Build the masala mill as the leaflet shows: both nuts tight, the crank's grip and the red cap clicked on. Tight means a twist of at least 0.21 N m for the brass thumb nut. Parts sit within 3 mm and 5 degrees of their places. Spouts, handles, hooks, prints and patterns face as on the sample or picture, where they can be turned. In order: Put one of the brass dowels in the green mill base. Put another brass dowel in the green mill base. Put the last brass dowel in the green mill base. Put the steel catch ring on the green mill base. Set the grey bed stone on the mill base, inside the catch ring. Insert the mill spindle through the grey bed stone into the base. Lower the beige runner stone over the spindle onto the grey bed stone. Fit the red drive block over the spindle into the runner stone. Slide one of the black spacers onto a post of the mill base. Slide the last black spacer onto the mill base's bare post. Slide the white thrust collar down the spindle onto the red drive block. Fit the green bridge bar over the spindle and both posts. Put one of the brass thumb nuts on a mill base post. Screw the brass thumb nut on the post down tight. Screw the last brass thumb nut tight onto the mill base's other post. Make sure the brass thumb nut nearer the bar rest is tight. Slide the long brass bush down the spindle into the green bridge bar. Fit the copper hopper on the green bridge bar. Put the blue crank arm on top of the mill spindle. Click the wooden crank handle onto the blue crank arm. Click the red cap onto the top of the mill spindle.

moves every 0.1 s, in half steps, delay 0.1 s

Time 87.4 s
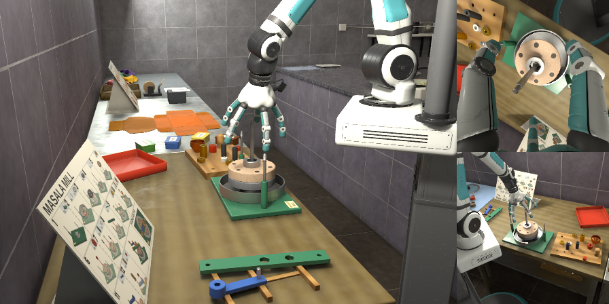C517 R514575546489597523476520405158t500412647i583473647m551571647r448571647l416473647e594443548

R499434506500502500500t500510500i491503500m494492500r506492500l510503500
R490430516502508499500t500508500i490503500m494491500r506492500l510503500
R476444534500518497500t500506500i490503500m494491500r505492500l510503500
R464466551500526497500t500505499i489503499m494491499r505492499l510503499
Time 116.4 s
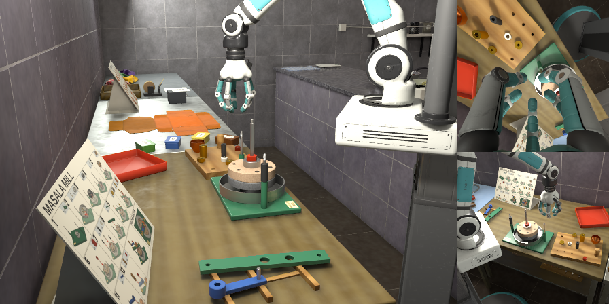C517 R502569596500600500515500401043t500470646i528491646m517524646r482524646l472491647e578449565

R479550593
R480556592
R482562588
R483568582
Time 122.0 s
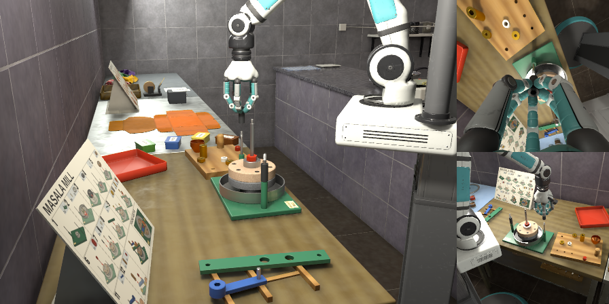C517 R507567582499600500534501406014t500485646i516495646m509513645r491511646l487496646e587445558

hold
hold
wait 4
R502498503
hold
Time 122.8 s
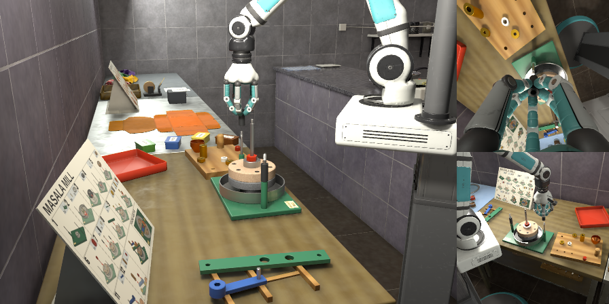C517 R507568582499600500535500406014t500485646i516495646m509513645r491511646l487496646e586445558

hold
hold
R503508500502500499500
R503516500t500514491i480505488m490485489r511484488l520505487
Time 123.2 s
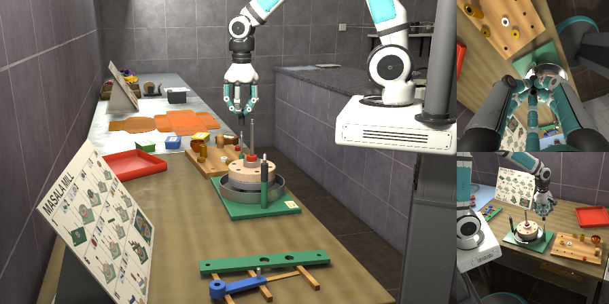C517 R507569582499600501535501406014t500485646i516495646m509513645r491511646l487496646e586445558

R503518500
R501518502
R501518502
R503516500
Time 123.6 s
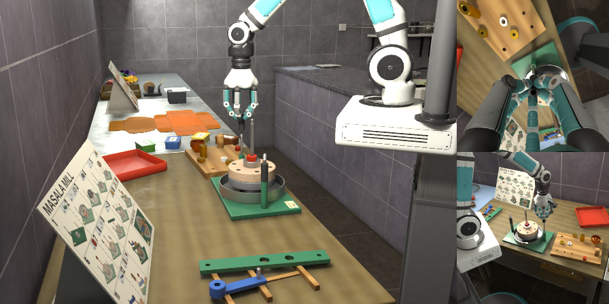C517 R507573582500600501535501406014t500485646i516495646m510513645r491511646l487496646e583446559

R504510502
R504502502
hold
hold
R503508500
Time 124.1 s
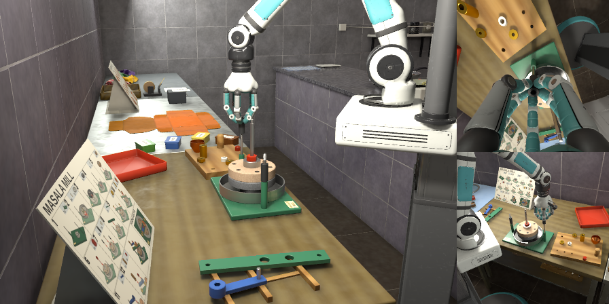C517 R507575582500600501535501406014t500485646i516495646m510513645r491511646l487496646e582447559

R503522500
R503540500
R503552500
R501556502
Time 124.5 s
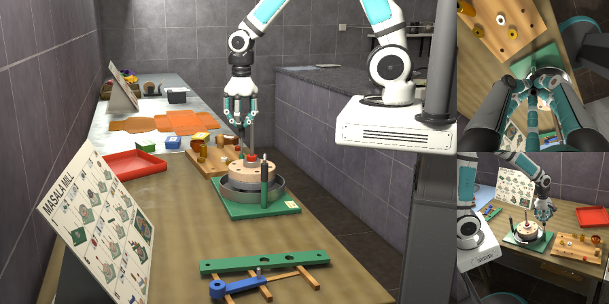C517 R507582582500600501535501406014t500485646i516495646m510513645r491511646l487496646e577449561

R504554502
R504542502501500502500
R503528500
R503512500
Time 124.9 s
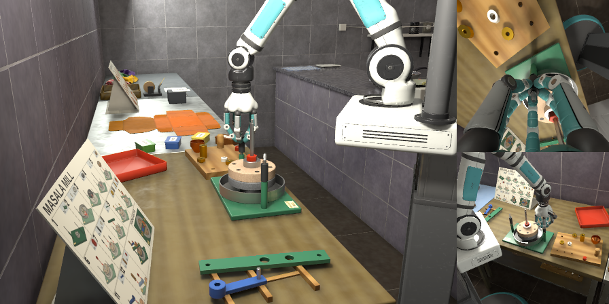C517 R507592583500600501535501406014t500485646i516495646m510513645r491511646l487496646e570452563

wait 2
Rt500511494i484504491m493489493r508488492l516504491
Rt500504498i494501497m497496498r503496497l506501497
R503498500t500499500i501500500m500501500r500501500l499500500
hold
Rt500499500m500500499r499500500
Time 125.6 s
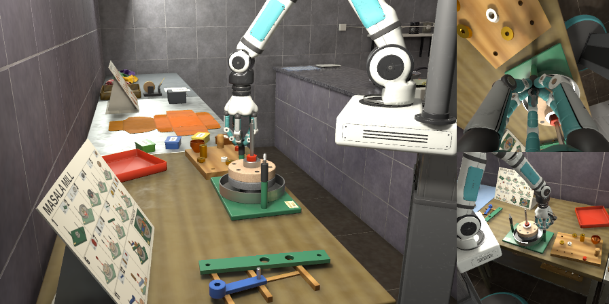C517 R507593582499600501535502406018t500483646i517494646m511514646r490513646l485495646e570452563

Ri500500499m500500499r499500500l499500500
R504498502t500497500i502499500m502502500r498502500l497499500
R504494502t500493500i507498500m505506501r495507500l491497500
R503482500t500489500i511496500m507509501r493510500l488496500
R503466500t500488500i512496500m507511500r493511500l487495500
R501446504t500488500i512496500m507511500r493511500l488496500
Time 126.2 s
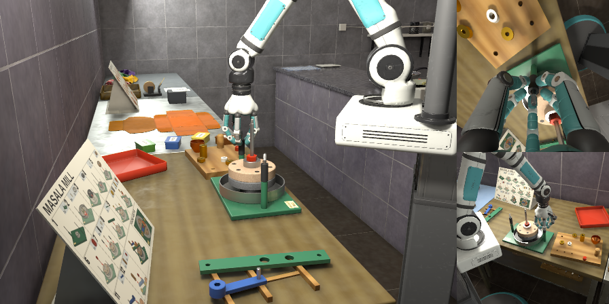C517 R507591582499600501535501406035t500474646i525492646m516521646r485520646l477493646e573451562

R497434515500498500500t500489500i511497500m507510500r493510500l488496500
R489444534500496500500
R482464555499492498500m502503500
R474494574499490498500t500498500
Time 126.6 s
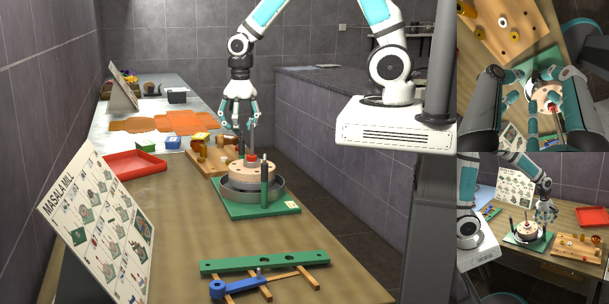C517 R505579587499600501537502407060t500462646i536488646m523531646r478530646l464488646e577449562

R468518586499488498500
R470536588500488500500
R471548583500490500500
R474556577500490500500
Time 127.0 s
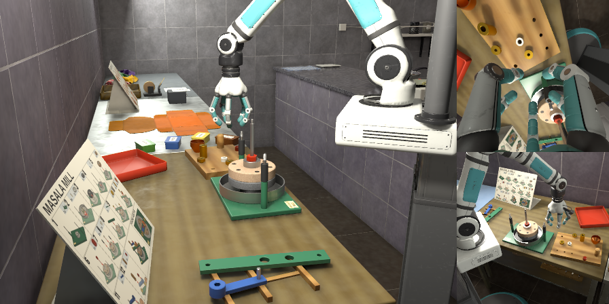C517 R498584605500600500545500411062t500461646i537488646m523531646r477531646l463488646e566456572

R474564571501490502500
R478572566501490502500
R482578558501492502500
R487576541501494502500
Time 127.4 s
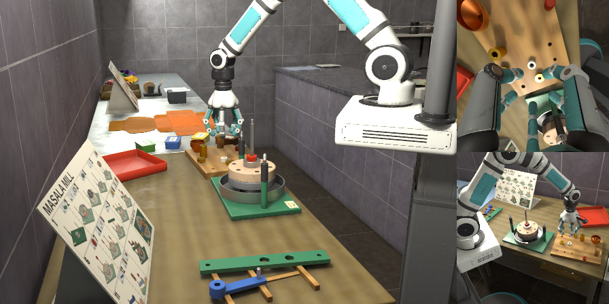C517 R492599620501600500552499414062t500461646i537488646m523531646r477531646l463488646e555468583

R492570529
R497552515500498500500
R499534506
R501518502501500502500
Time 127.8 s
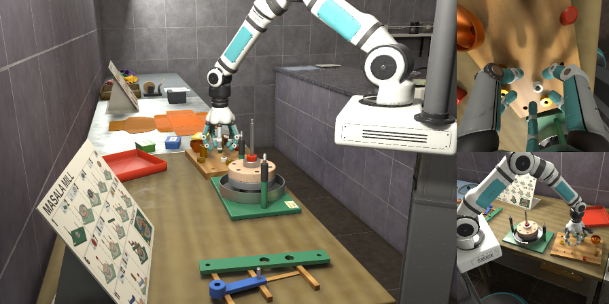C517 R490612626501600499554499416062t500461646i537488646m523531646r477531646l463488646e549477588

R503508500
hold
R502500499
hold
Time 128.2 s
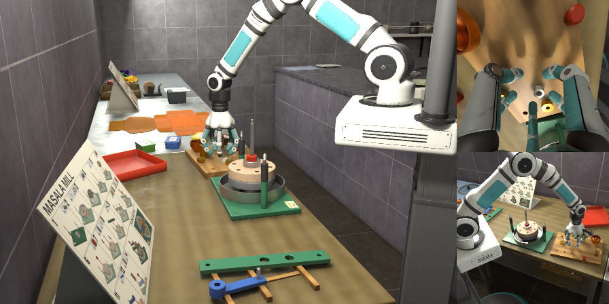C517 R490614626500600500553500416062t500461646i537488646m523531646r477531646l463488646e549477589

hold
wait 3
R502496499
hold
hold
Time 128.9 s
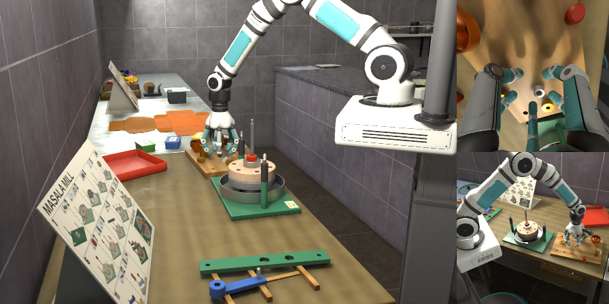C517 R490614626500600500554500416062t500461646i537488646m523531646r477531646l463488646e549477588

hold
R500506500
R500512500
R499516498
R502518499
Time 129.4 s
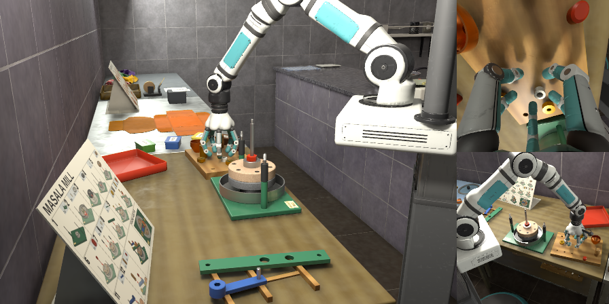C517 R489617625500600500554500416062t500461646i537488646m523531646r477531646l463488646e548479589

R502514499
R500506500
hold
R503500500
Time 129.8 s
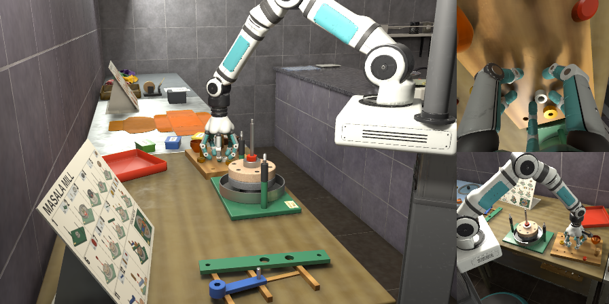C517 R489619625500600500554500416062t500461646i537488646m523531646r477531646l463488646e547480589

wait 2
Rt500501500i499500500l501500500
Rt500504500i496501500m498497500r502497500l504501500
R503500500t500508500i493502500m495494500r504494500l508502500
Rt500510500i490503500m494491500r506491500l510503500
Rt500510500i490503500m494491500r506491500l510503500
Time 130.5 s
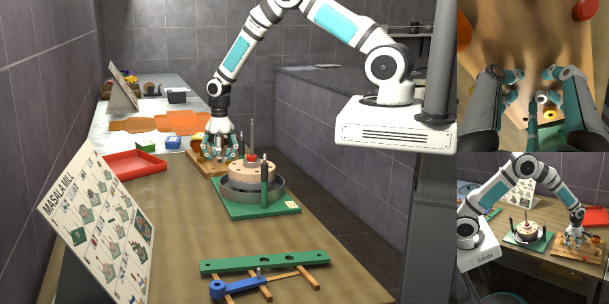C517 R490619625500600500554500416052t500466646i533489646m520528646r480528646l467489646e547480589

Rt500502499i497501499m498497499r502498499l503501499
Rr501500498l501501498
Ri501500499
Rt500501500i498501499m497498499r503498499l502501499
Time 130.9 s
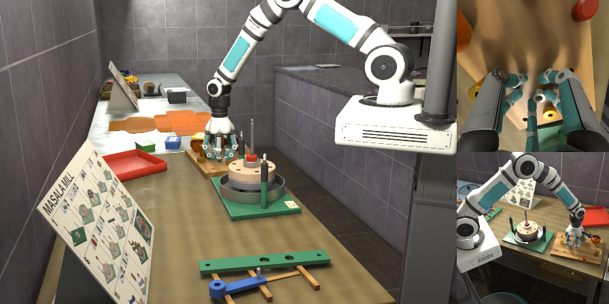C517 R490619625500600500554500416043t500471645i528491645m519523646r481524645l473491645e547480589

Rt500502500m497498499
R502494499
R502480499t500501500i499500500
R504462492500502500500
